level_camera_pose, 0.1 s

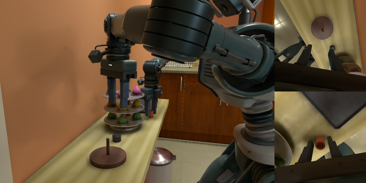R 66 304 944, 1 100 0, 67 -1 74, 38. L -55 158 591, -1 100 1, -66 -2 75, 46. Base. Camera 1188, 0 21 98, 100 -1 0
R516576486501600500567499574038 L486540398499600501434498575046 B500500500

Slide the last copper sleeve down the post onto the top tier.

R516576486501600500567499574019
